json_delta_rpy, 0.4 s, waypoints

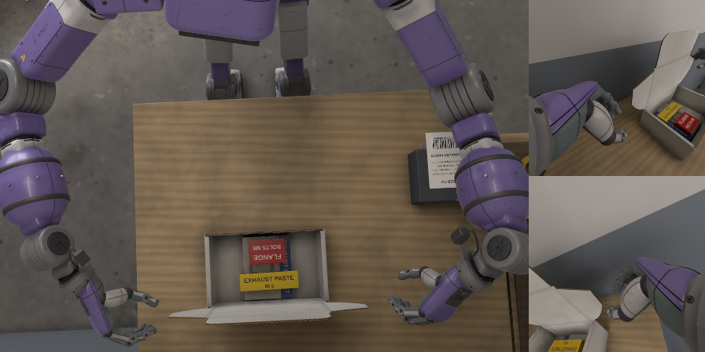R 642 -222 957, 15 83 -53, 98 -18 0, 32, tips 15 23 124, 21 70 125, 4 70 125, -13 71 122. L 616 242 960, -14 -51 -85, -93 35 -5, 32, tips 15 -24 124, 21 -71 125, 4 -70 125, -13 -71 121. Base. Camera 508 3 2057, -10 0 -99, 5 100 -1

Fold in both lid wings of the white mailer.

{"right": {"position": {"x": 0.1, "y": 0.3, "z": 0.1}, "thumb": {"thumb_x": 0.1, "thumb_y": 0.4, "thumb_z": 0.0}, "index": {"index_x": 0.0, "index_y": -0.3, "index_z": 0.0}, "middle": {"middle_x": 0.2, "middle_y": -0.1, "middle_z": 0.0}, "ring": {"ring_x": 0.0, "ring_y": -0.5, "ring_z": 0.0}}, "left": {"position": {"x": 12.1, "y": 1.6, "z": 2.7}, "rotation": {"roll": -9.0, "pitch": 5.8, "yaw": 13.6}, "grip": 0.32, "thumb": {"thumb_x": 0.2, "thumb_y": -0.2, "thumb_z": 0.0}, "index": {"index_x": 0.0, "index_y": 0.5, "index_z": 0.2}, "middle": {"middle_x": 0.0, "middle_y": 0.1, "middle_z": -0.3}, "ring": {"ring_x": 0.0, "ring_y": -0.1, "ring_z": 0.0}}}
